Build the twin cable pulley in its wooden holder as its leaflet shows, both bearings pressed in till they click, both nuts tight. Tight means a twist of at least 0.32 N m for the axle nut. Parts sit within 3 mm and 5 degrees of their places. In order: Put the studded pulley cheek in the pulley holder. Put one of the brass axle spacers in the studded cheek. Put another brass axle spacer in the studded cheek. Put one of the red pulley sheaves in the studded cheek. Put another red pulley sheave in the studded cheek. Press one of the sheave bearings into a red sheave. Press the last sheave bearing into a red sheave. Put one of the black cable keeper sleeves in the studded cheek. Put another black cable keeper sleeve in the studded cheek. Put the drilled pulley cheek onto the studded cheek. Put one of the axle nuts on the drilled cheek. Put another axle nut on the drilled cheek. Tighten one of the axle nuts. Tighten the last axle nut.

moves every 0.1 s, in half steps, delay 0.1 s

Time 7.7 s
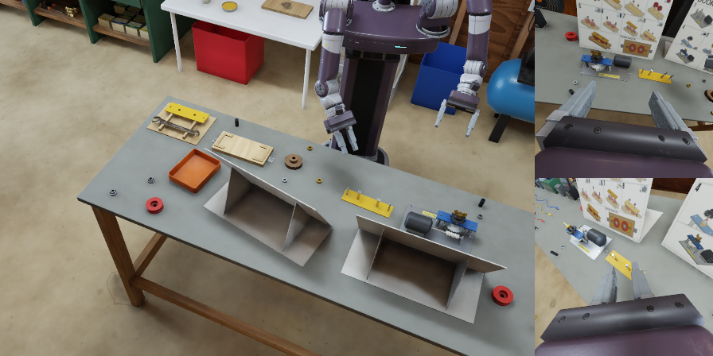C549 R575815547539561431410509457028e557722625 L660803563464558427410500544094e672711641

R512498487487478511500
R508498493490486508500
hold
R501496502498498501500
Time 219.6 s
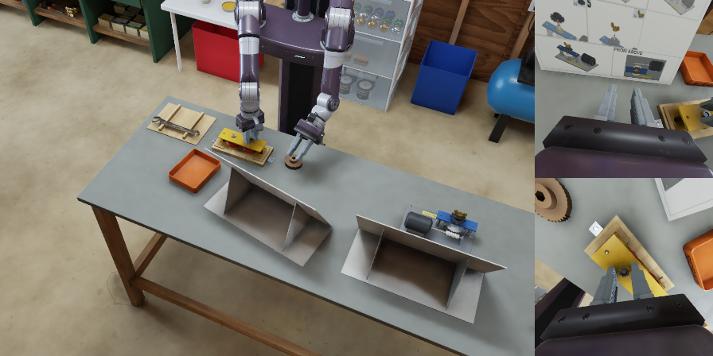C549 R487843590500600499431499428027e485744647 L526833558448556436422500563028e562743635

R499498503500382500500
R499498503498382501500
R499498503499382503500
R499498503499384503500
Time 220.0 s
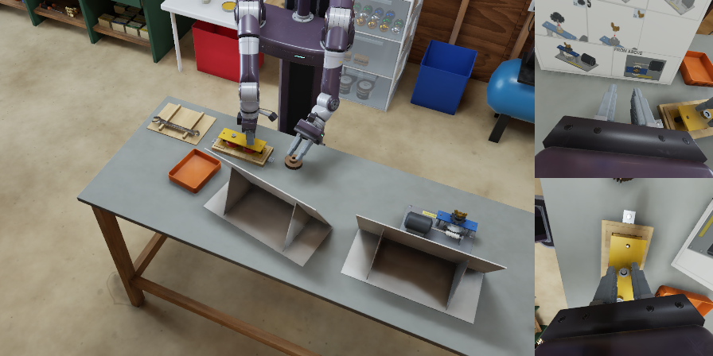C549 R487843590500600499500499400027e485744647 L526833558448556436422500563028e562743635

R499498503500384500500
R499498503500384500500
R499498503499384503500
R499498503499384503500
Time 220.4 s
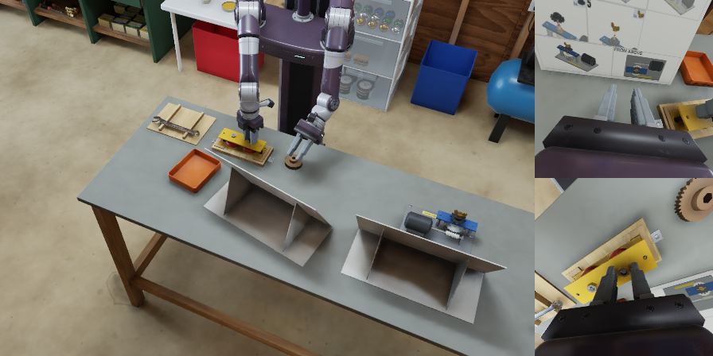C549 R487843590500600499577499436027e485744647 L526833558448556436422500563028e563743635

R501498502500382500500
R501498502500382500500
R499498503499384503500
R499498503499382503500
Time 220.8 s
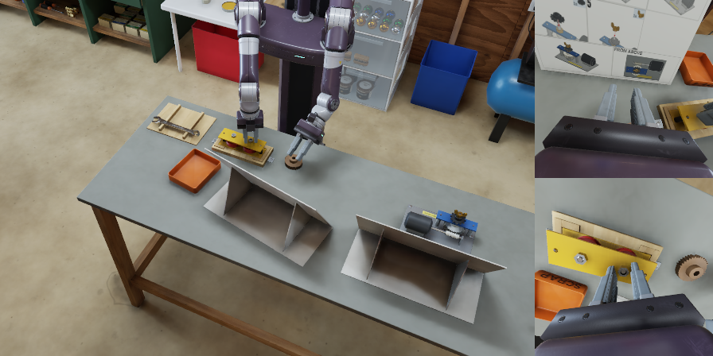C549 R487843590500600500598500518027e485745647 L526833558448556436422500563028e562743635

R499498503498384501500
R499498503498382501500
R499498503499384503500
R499498503499384503500
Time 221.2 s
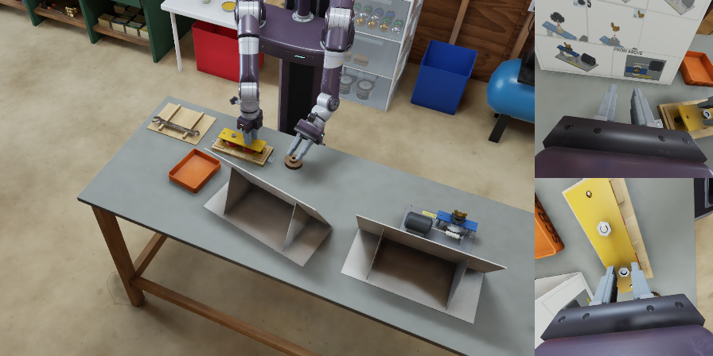C549 R487843590500600499550500587027e485744647 L526833558448556436422500563028e563743635

R499498503501382502500
R499498503501382502500
R501498502498382501500
R501498502498392501500
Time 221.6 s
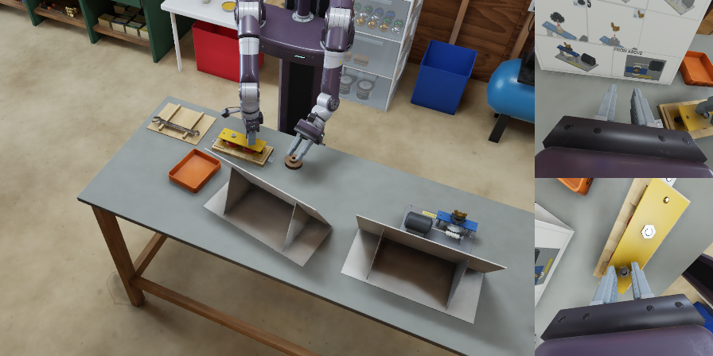C549 R487843590500600500465500594027e485745647 L526833558448556436422500563028e562743635

R499498503498432501500
hold
hold
R499496503500500500500
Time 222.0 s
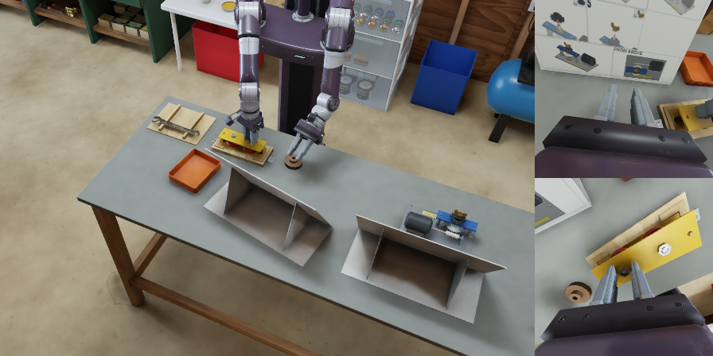C549 R487843590500600499431501572027e485745647 L526833558448556436422500563028e562743635

hold
hold
R499498503500500500473
hold
hold
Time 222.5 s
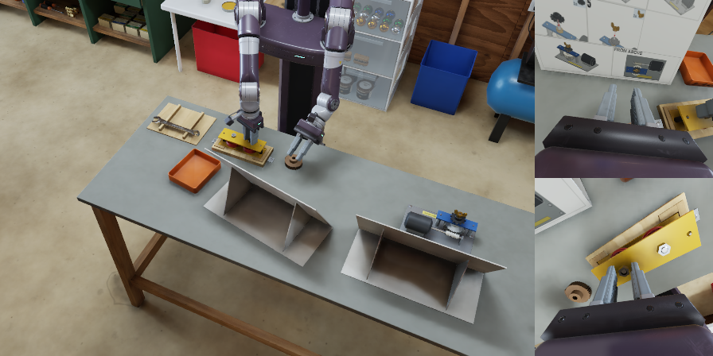C549 R487842590500600499430500572018e485744647 L526833558448556436422500563028e562743635

hold
R499498503500510500500
R499500503499550498500
R499500503499592498500
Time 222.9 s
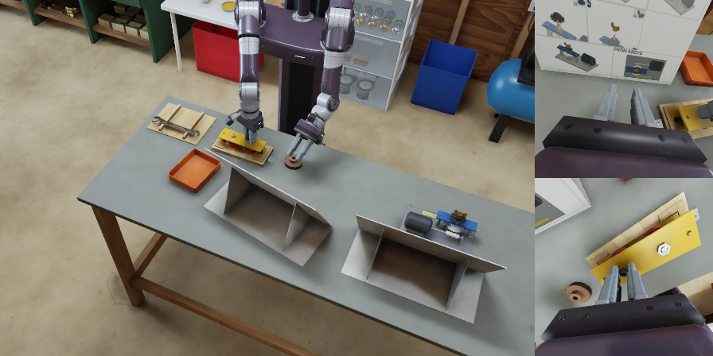C549 R487842590500600500432500573016e485745647 L526833558448556436422500563028e563743635

R499500503499612498500
R501500502501616497500
R501500502501616497500
R501500502501616497500
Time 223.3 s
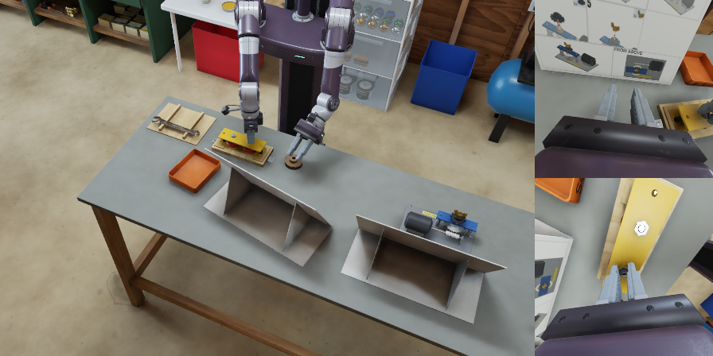C549 R487842590500600499502501600016e485744647 L526833558448556436422500563028e562743634

R501500502501616497500
R501500502501616497500
R501500502501618497500
R501500502501618497500
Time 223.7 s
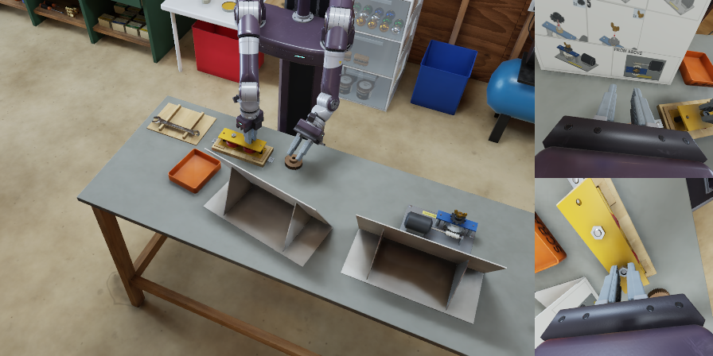C549 R487842590500600499577500564016e485745647 L526833559448556436422500563028e562743634

R499500503501618497500
R499500503499616498500
R499500503499618498500
R499498503501616497500
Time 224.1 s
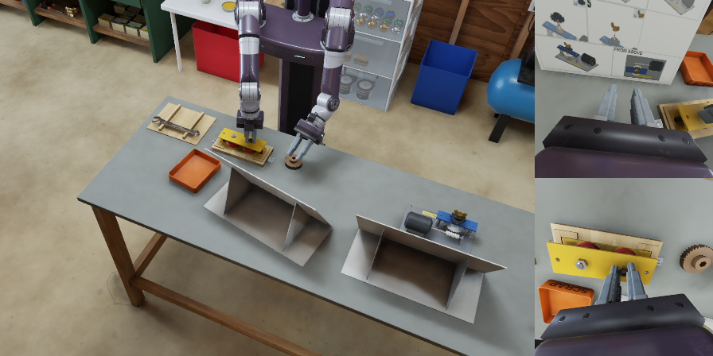C549 R487842590500600499598500481016e485744647 L526833558448556436422500563028e562743634

R499498503501616497500
R499498503499618498500
R499498503499616498500
R499498503499618498500
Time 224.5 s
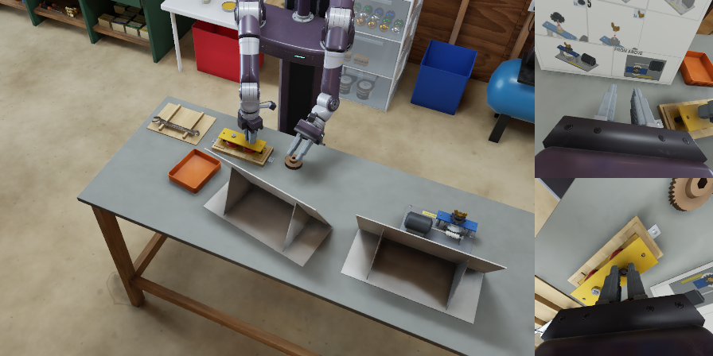C549 R487843590500600500549500413016e485745647 L526833558448556436422500563028e563743635

R499498503499618498500
R499498503499618498500
R499498503499616498500
R499498503499616498500
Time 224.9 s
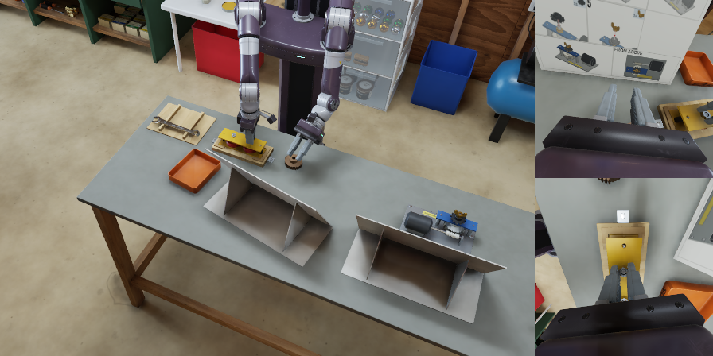C549 R487843590500600500465500406016e485745647 L526833558448556436422500563028e562743635

R499498503499618498500
R499498503500610500500
R499498503500568500500
R499498503500526500500
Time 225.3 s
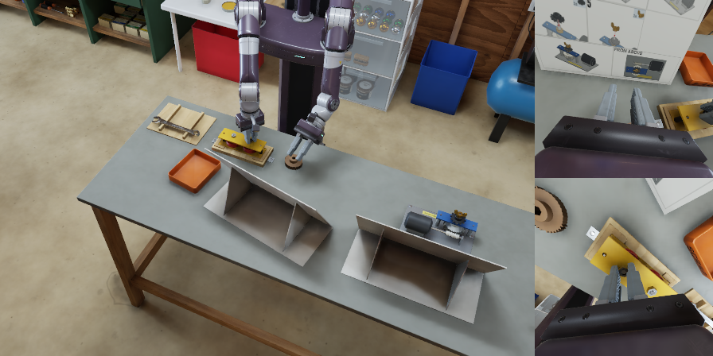C549 R487843590500600499406500465016e485745647 L526833558448556436422500563028e562743635

hold
hold
R499498503500498500511
hold
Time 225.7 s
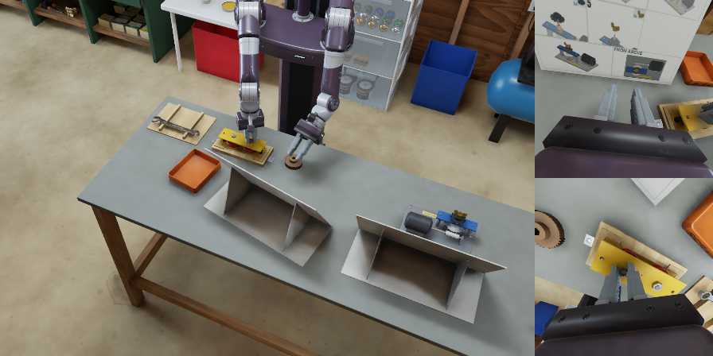C549 R487843590500600499403500476016e485745647 L526833558448556436422500563028e562743635

hold
hold
R499498503500492500500
R499498503500452500500
R499498503500408500500
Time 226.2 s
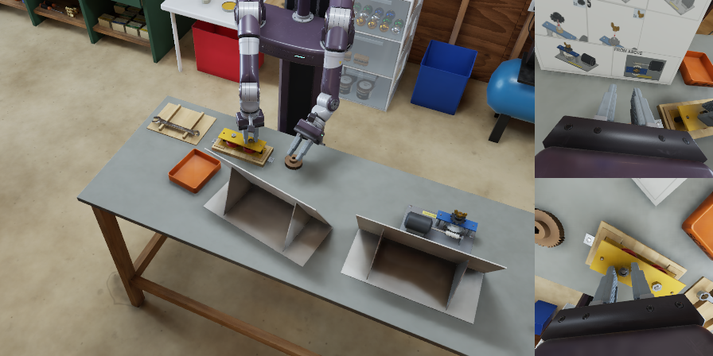C549 R487843590500600499404500473027e485745647 L526833558448556436422500563028e562743635

R501498502500388500500
R501498502498384501500
R500500504498384501500
R500498504499384503500
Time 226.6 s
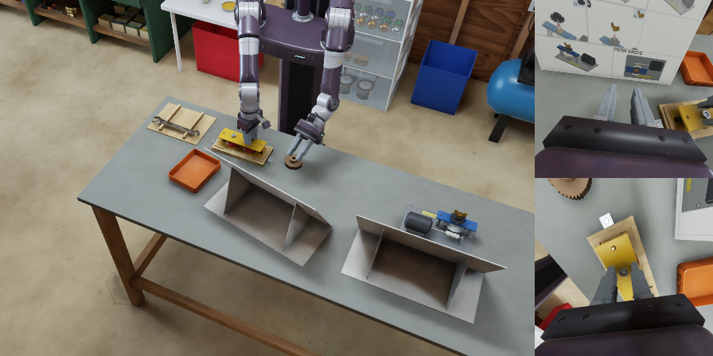C549 R487843590500600499449500414027e485745647 L526833558448556436422500563028e562743635

R499498503499382503500
R499498503500382500500
R499498503500384500500
R499498503500384500500
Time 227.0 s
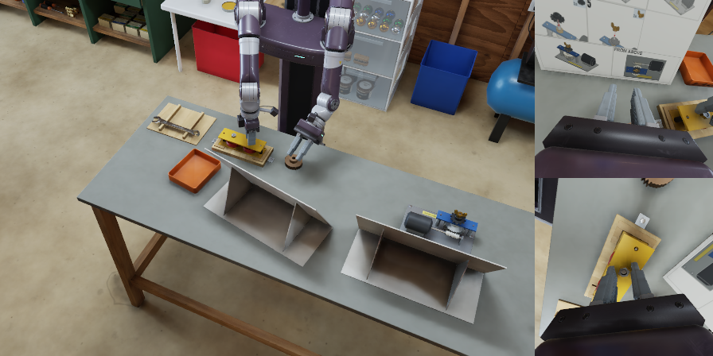C549 R487843590500600499533499406027e485745647 L526833558448556436422500563028e562743635

R499498503499384503500
R499498503499384503500
R499498503501382502500
R499498503500382500500
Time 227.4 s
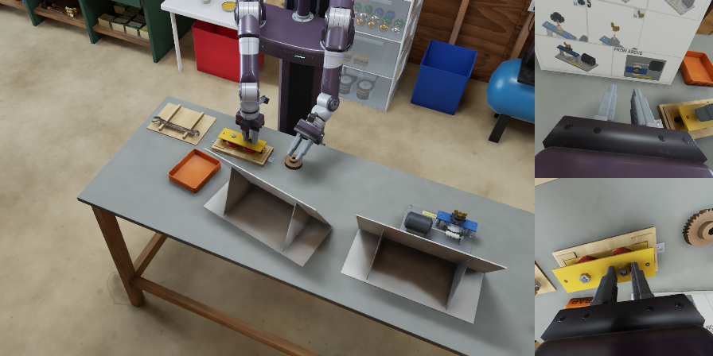C549 R487843590500600499593500464027e485745647 L526833558448556436422500563028e562743635

R499498503498384501500
R499498503498382501500
R501498502499382503500
R499498503499382503500
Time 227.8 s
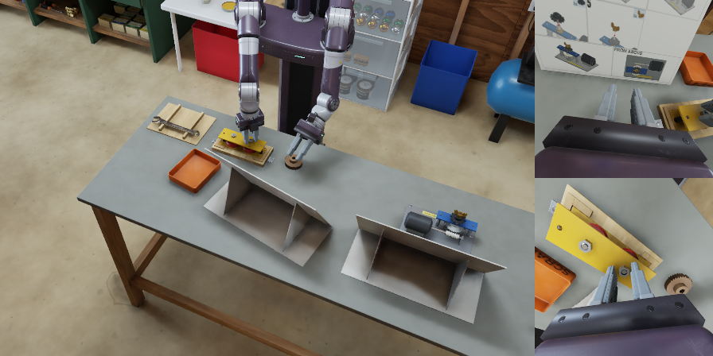C549 R487843590501600499587500549027e485745647 L526833558448556436422500563028e563743635

R499498503499384503500
R499498503500384500500
R501498502500384500500
R499498503498382501500
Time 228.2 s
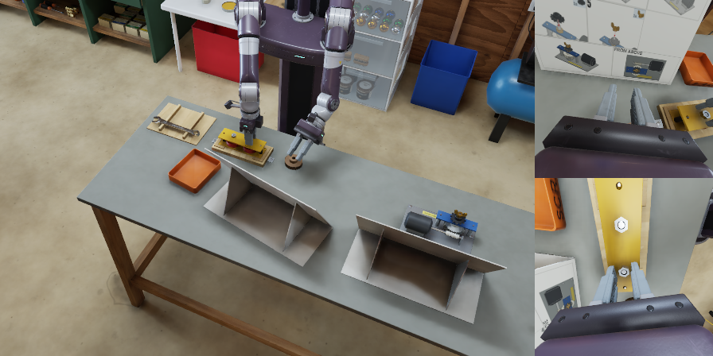C549 R487843590500600500519500598027e485745647 L526833558448556436422500563028e562743635

R499498503499384503500
R499498503499392503500
R501498502498432501500
hold
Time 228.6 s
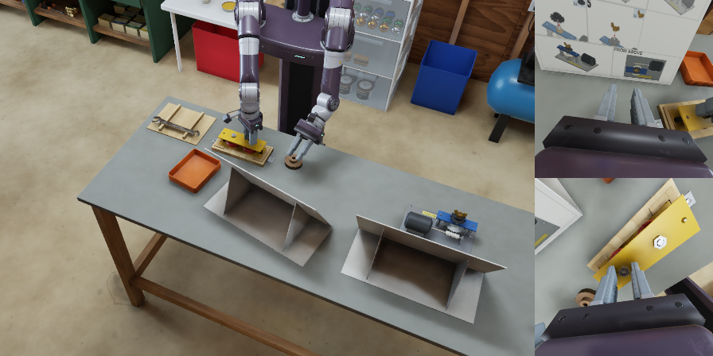C549 R487843590500600500438500579027e485745647 L526833558448556436422500563028e562743635

R499498503500496500500
hold
hold
R500498504500502500473
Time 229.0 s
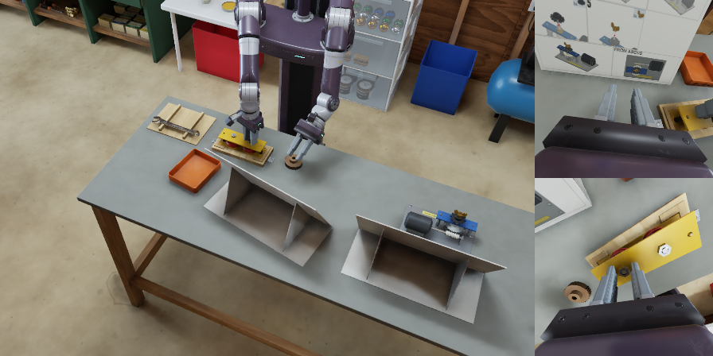C549 R487843590500600500430500571027e485745647 L526833558448556436422500563028e562743635

hold
hold
hold
R499498503499508498500
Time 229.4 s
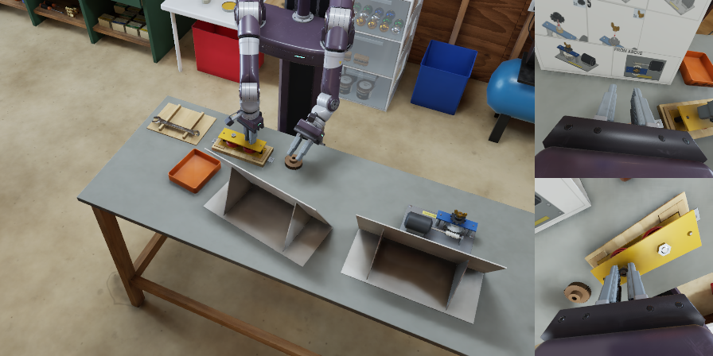C549 R487843590500600500430500572016e485745647 L526833558448556436422500563028e563743635

R499498503499548498500
R499498503500592500500
R499498503500612500500
R499498503499616498500
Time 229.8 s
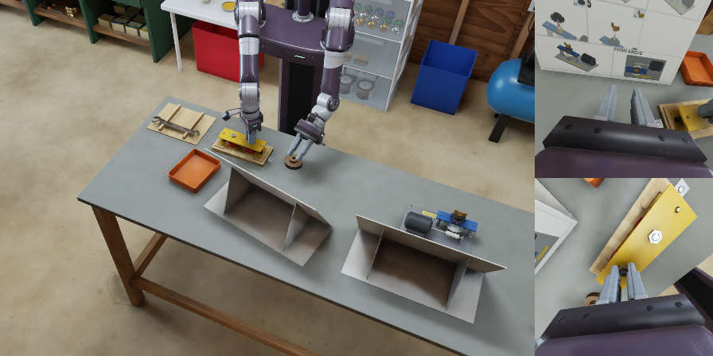C549 R487843590500600500469500595016e485745647 L526833558448556436422500563028e563743635

R499498503499618498500
R499498503501616497500
R499498503501616497500
R499498503499618498500
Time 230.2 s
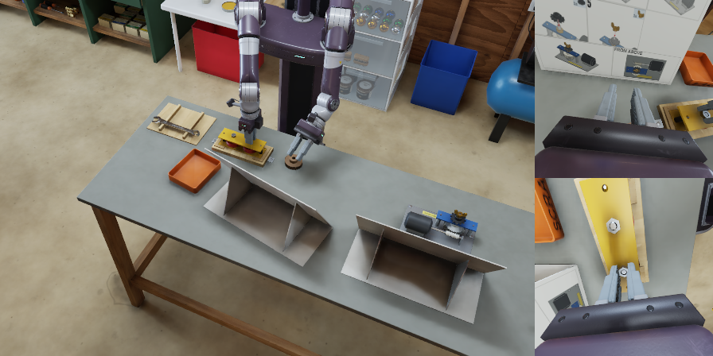C549 R487843590500600500553500585016e485745647 L526833558448556436422500563028e563743635

R499498503499616498500
R499498503501616497500
R499498503501616497500
R499498503501618497500
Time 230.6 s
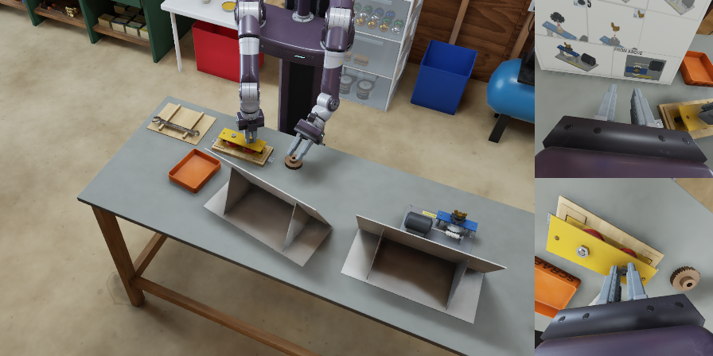C549 R487843590500600500599500514016e485745647 L526833558448556436422500563028e563743635

R499498503499618498500
R499498503499616498500
R499498503499616498500
R499498503499618498500
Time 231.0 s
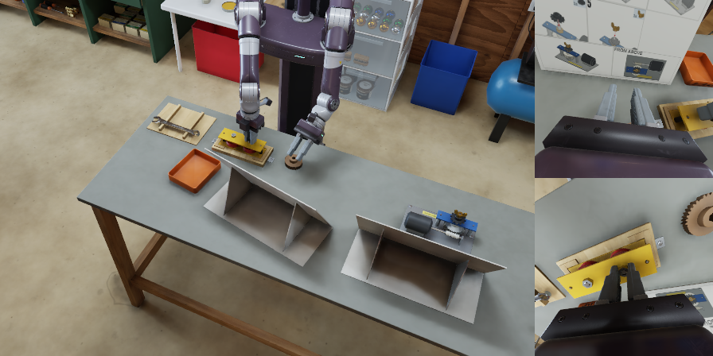C549 R487843590500600500574500433016e485745647 L526833558448556436422500563028e562743635

R499498503499616498500
R499498503499616498500
R499498503499616498500
R499498503499616498500
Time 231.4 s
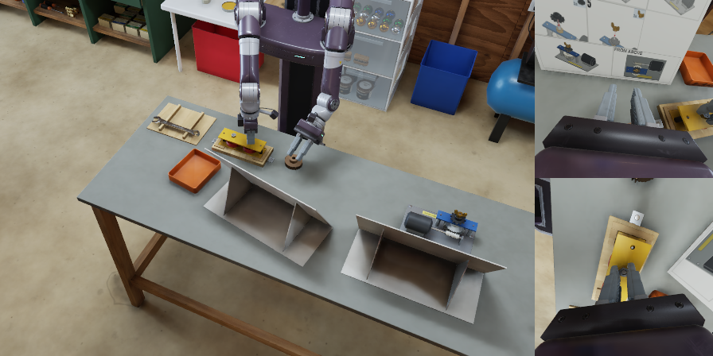C549 R487843590500600500496500400016e485745647 L526833558448556436422500563028e562743635

R499498503499616498500
R499498503499618498500
R499498503499618498500
R499498503499610498500
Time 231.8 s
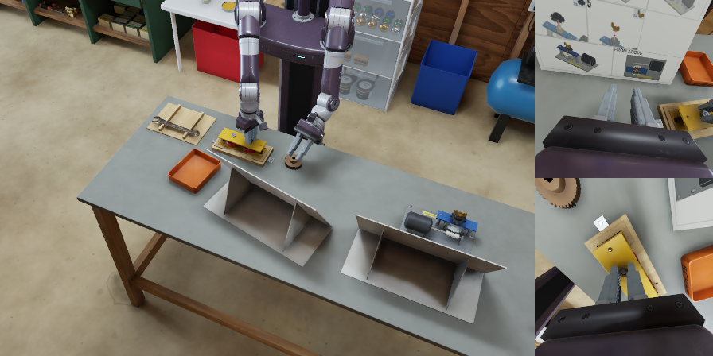C549 R487843590500600500421500438016e485745647 L526833558448556436422500563028e562743635

R499498503499570498500
hold
hold
R499498503500500500500
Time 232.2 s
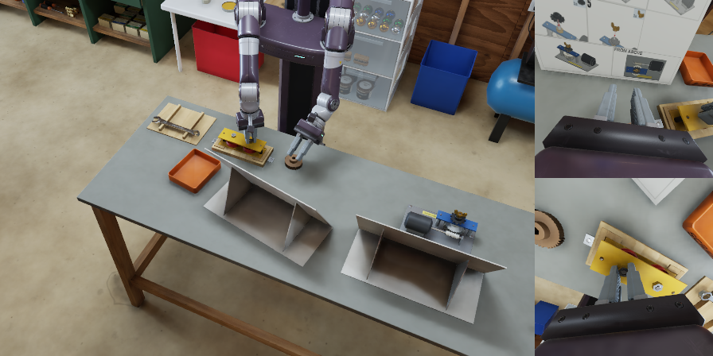C549 R487843590500600499403500476016e485745647 L526833558448556436422500563028e562743635

hold
hold
R499498503500500500511
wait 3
R501498502500492500500
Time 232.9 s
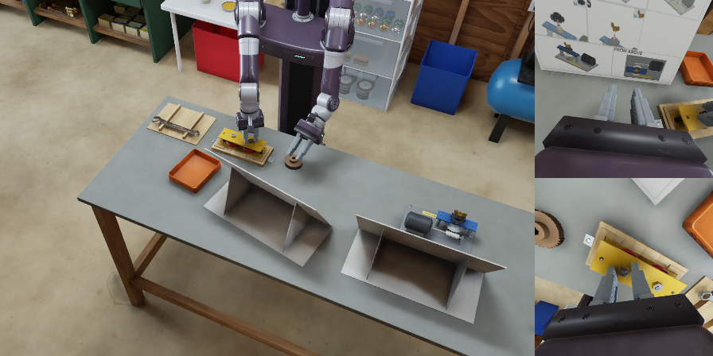C549 R487843590500600500403500476027e485745647 L526833558448556436422500563028e562743635

R501498502500452500500
R499498503498408501500
R499498503498386501500
R499498503499382503500
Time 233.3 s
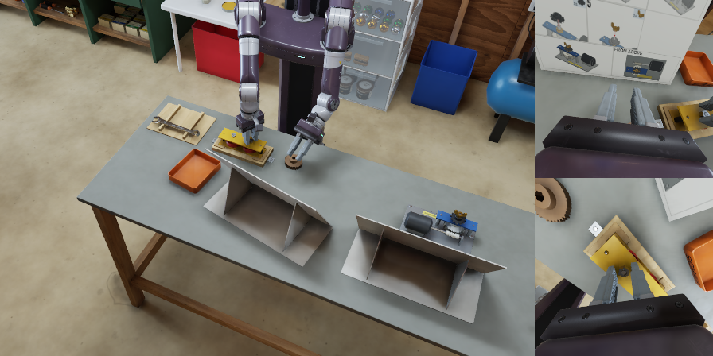C549 R487843590500600499424500435027e485745647 L526833558448556436422500563028e562743635

R499498503499382503500
R499498503500382500500
R499498503500382500500
R499498503500384500500
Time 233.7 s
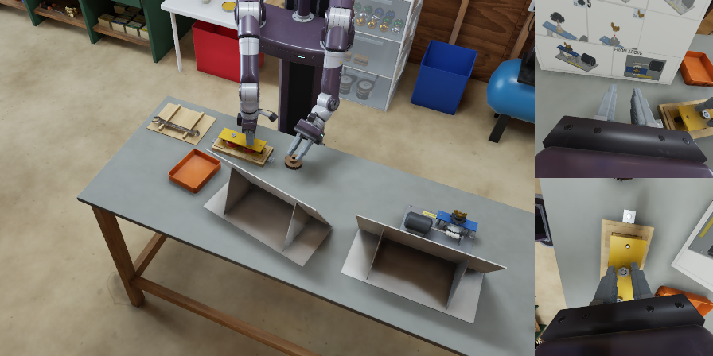C549 R487843590500600499501499400027e485745647 L526833558448556436422500563028e562743635

R500498504499384503500
R499498503499384503500
R501498502500384500500
R501498502500384500500
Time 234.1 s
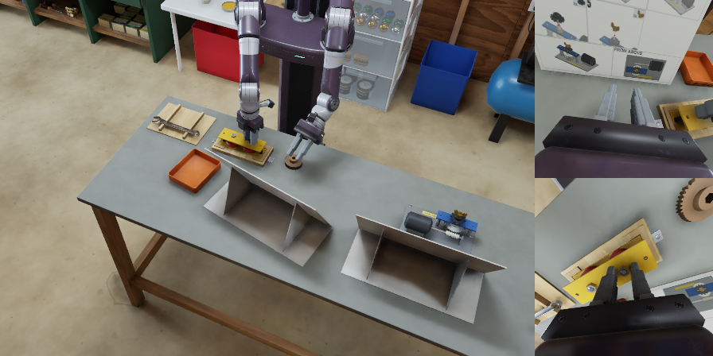C549 R487843590500600499583499445027e485745647 L526833558448556436422500563028e562743635

R499498503499382503500
R499498503499384503500
R500498504500384500500
R500498504500382500500
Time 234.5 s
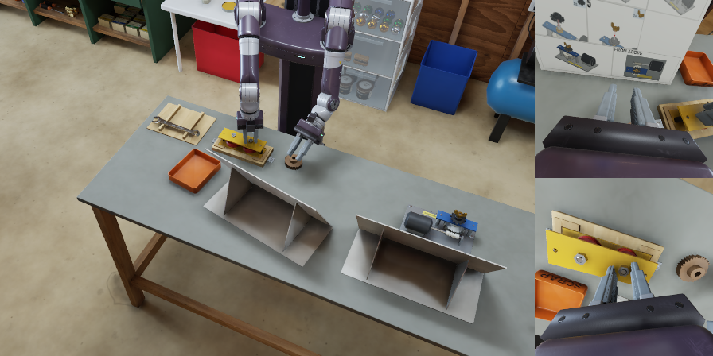C549 R487843590500600499598500518027e485745647 L526833558448556436422500563028e562743635

R499498503499384503500
R499498503499384503500
R499498503498384501500
R499498503498384501500
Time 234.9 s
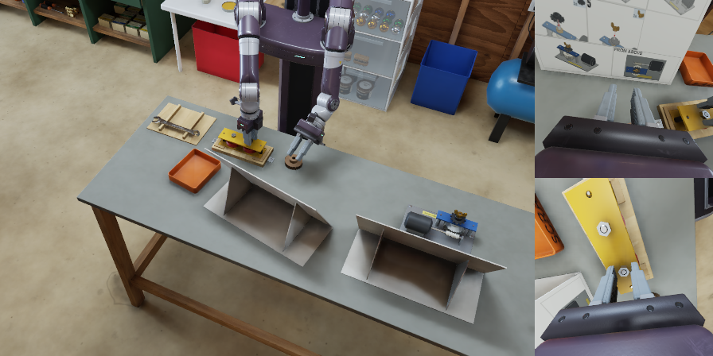C549 R487843590500600500550500587027e485745647 L526833558448556436422500563028e562743635

R499498503499382503500
R499498503499382503500
R501498502498384501500
R501498502500392500500
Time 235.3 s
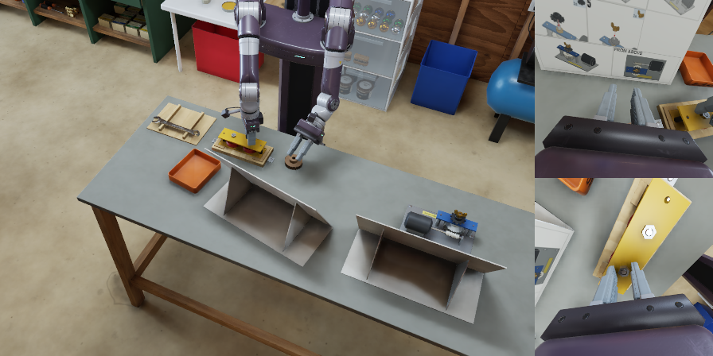C549 R487843590500600499465501594027e485745647 L526833558448556436422500563028e562743635

R499498503500432500500
hold
R499498503498496501500
hold
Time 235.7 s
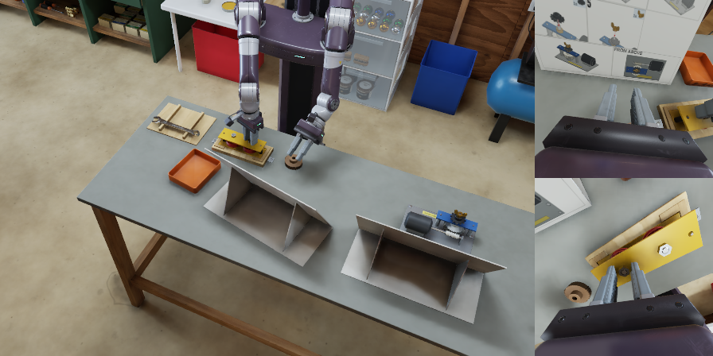C549 R487843590500600500430501572027e485745647 L526833558448556436422500563028e562743635

hold
R499498503500502500473
hold
hold
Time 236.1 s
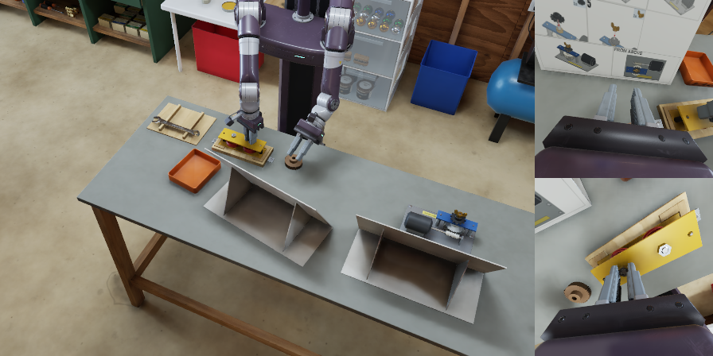C549 R487843590500600499430501572016e485745647 L526833558448556436422500563028e562743635

hold
R499498503500506500500
R499498503500542500500
R499498503499580498500
R499498503501596497500
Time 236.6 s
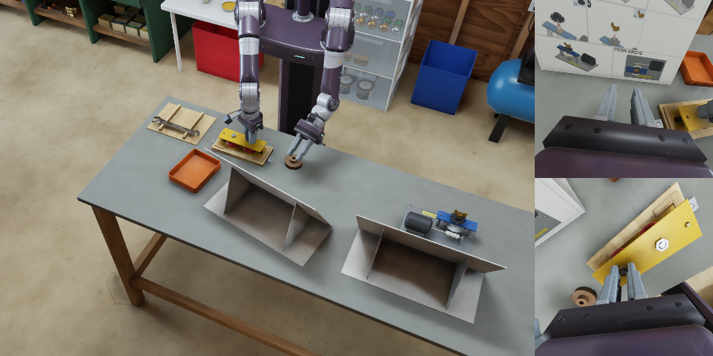C549 R487843590500600499447501585016e485745647 L526833558448556436422500563028e563743635

R499498503501598497500
R499498503500598500500
R499498503500600500500
R499498503501602497500
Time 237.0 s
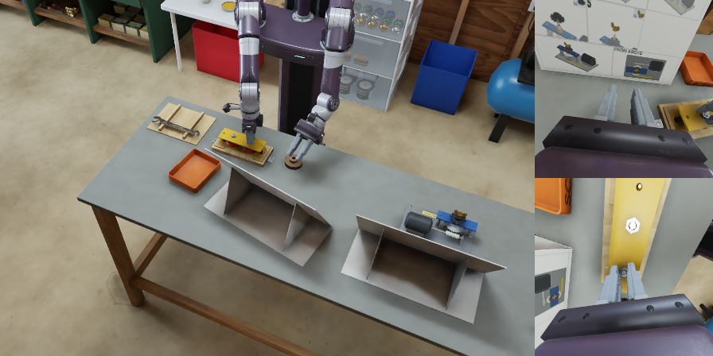C549 R487843590500600499518501598016e485745647 L526833558448556436422500563028e563743635

R499498503501600497500
R499498503499600498500
R499498503500600500500
R499498503501600497500
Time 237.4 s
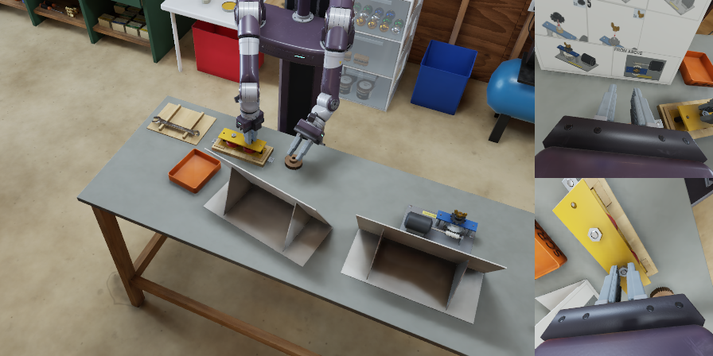C549 R487843590500600499580501560016e485745647 L526833558448556436422500563028e563743635

R499498503501600497500
R499498503499600498500
R499498503499602498500
R499498503501600497500
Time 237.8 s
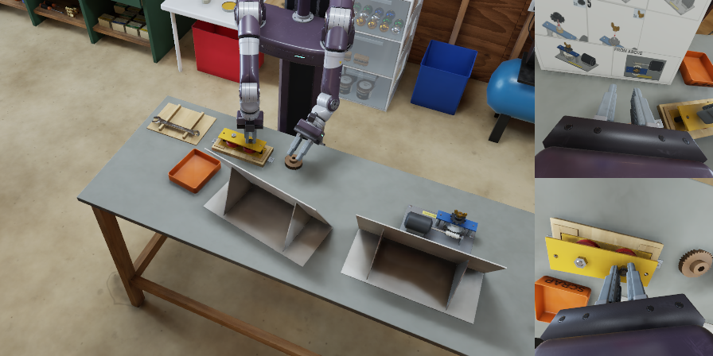C549 R487843590500600499599500489016e485745647 L526833558448556436422500563028e563743635

R499498503501600497500
R499498503499600498500
R499498503499600498500
R499498503499602498500
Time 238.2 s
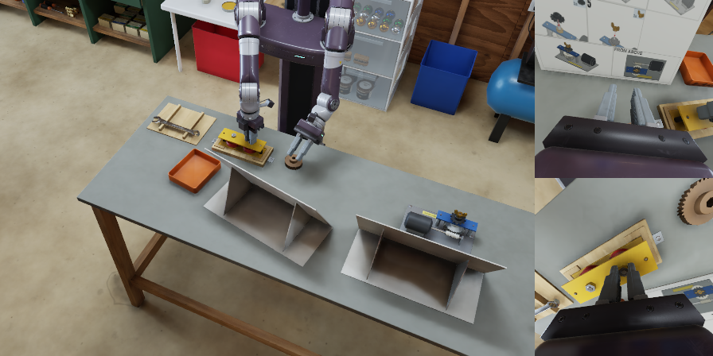C549 R487843590500600500566500425016e485745647 L526833558448556436422500563028e562743635

R499498503499602498500
R499498503499600498500
R499498503499596498500
R499498503500472500500
